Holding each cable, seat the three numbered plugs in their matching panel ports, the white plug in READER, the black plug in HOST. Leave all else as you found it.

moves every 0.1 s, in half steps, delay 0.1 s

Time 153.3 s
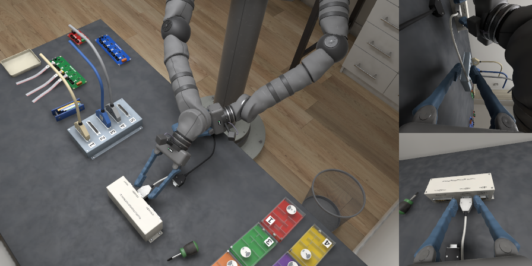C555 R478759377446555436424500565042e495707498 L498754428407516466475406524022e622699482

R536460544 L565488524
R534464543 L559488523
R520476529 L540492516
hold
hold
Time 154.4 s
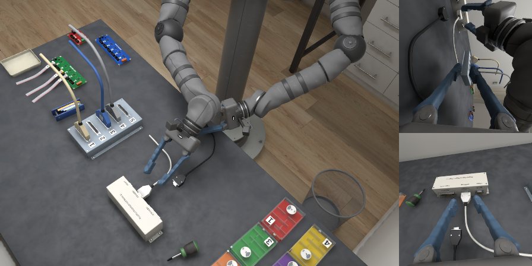C555 R484752385446555436424500565042e489715504 L509752432408516466475406524022e636699482

R571500527507510493500 L542494530494480487514
R578500530509512491500 L549492536492478483500
R578500530511514492500 L555496537491474478500
R575500529511512494500 L567498540491470476500
R567498526509512493500 L576500544492466474500
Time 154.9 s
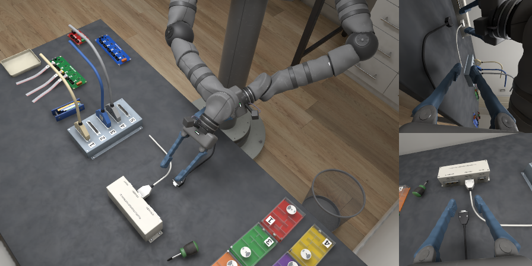C555 R498752390445561444429501570048e498716503 L518750439416523451462411524031e645695482

R546500519 L580498548490464472500
L581496551490464470500
R508500503 L583494553491464468500e512496502
L583492553493464469500
L579492550493466469500
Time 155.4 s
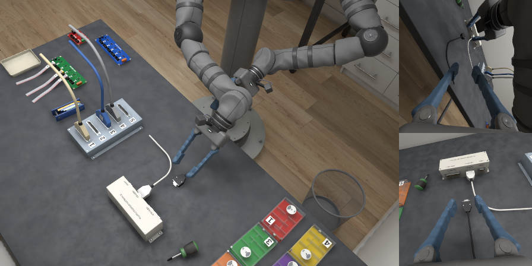C555 R505752393444564448432500573048e506715503 L535749449436534431440422517036e650690481

L574492547494468473500
L561492537493472477500
L548492529495478481500
L530494519496484487500
hold
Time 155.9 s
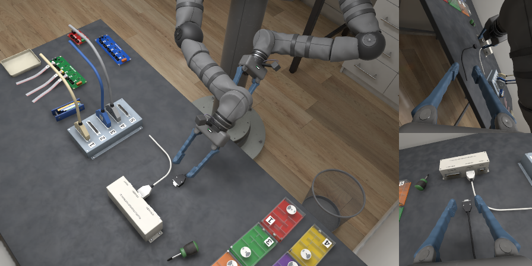C555 R505752393444564448432500573048e506715502 L548748458458541419425435507036e651696484

hold
hold
hold
R495516495500500500492
R488532488500498500500
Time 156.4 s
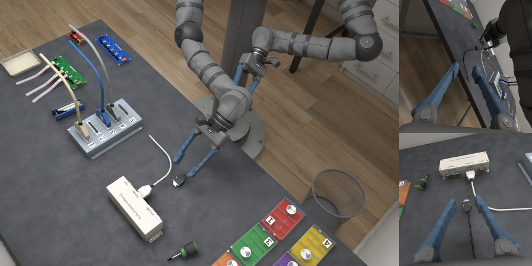C555 R505752393444564448432500573048e506715502 L549747459461541418423436505036e651698484

R484544485
R484544485
R489540490500498500500
R495536495
R498534498
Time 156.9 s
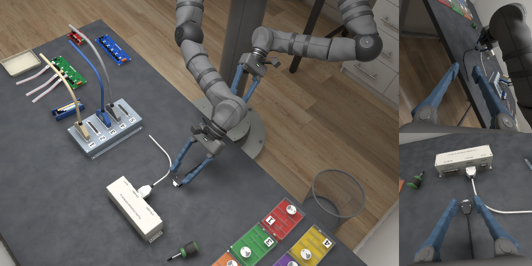C555 R503760391444564448431500573040e507714502 L549747459461541418423436505036e651698484

R500530500
R500522500
hold
hold
R500500500500500500460
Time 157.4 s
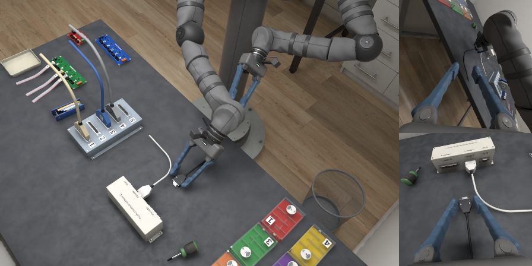C555 R503765391444564447431500573040e507714502 L549747459461541418423436505036e651698484

hold
hold
hold
hold
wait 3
R494468499e482496499
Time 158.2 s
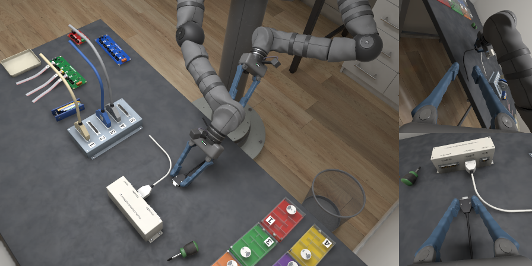C555 R503765391444564447431500573031e507714502 L549747459461541418423436505036e651698484

R486438500
R466412499
R447406500 L496500499
R423406499500502500500 L469500489e471496492
R407412500 L439500477e442498485
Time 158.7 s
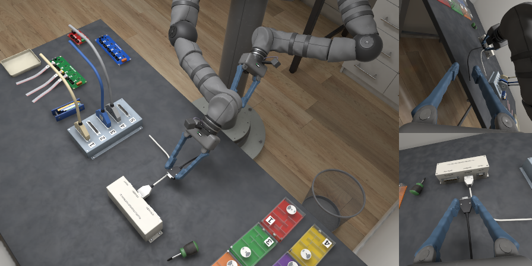C555 R497751390444564447431500572031e501713502 L549747459461541418423436505036e651698484

R401420499500504500500 L406500464e414498481
R405428500 L389500459e397498483
R421438500 L379500458e389496488
R437452501500502500500 L377498457e388492491
R462470500 L381498458e393490496
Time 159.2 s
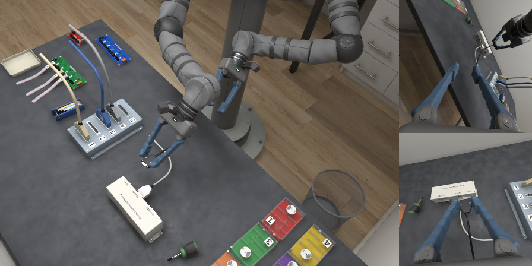C555 R478735390444564448432500574031e489710502 L529748451461541418423436505036e634698481

L390498462e401490501
L410498466e419490504
L431500476e437492505
L458500486
L479500493
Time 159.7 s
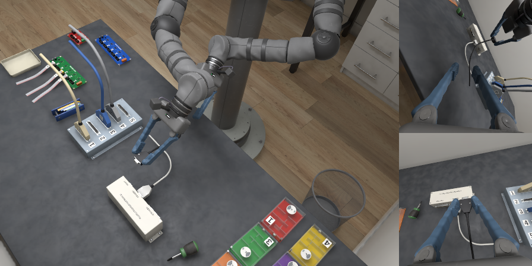C555 R475733390443564448433500574031e486709501 L509748443461541417423436505036e614696481

hold
hold
hold
hold
hold
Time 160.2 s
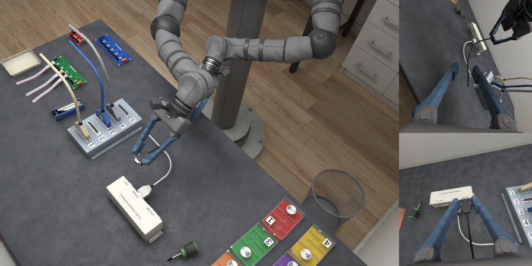C555 R475733390443564448433500574031e486709502 L508747443461541418423436505036e612696481

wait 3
L491506491
L481512479
L474518472
L470518469
L472518468
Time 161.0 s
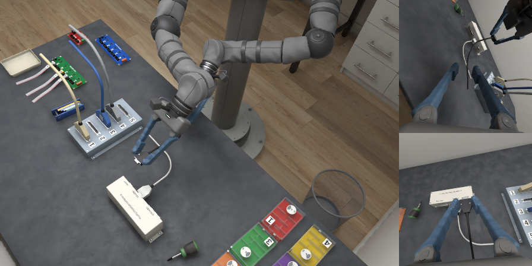C555 R475733390443564448433500574031e486709502 L505749440461541418423436505036e609696482

L472518468
L472518470
L476516472
L483510481
L491506491
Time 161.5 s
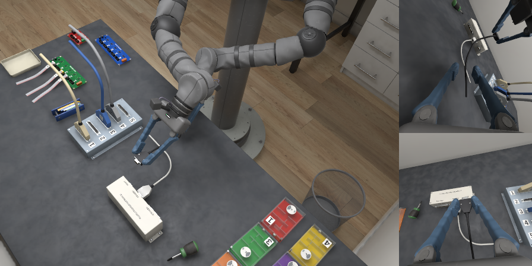C555 R475733390443564448433500574031e487709502 L499753433461541418423436505036e603696484

hold
L498502500500500500464
L500500500
hold
hold
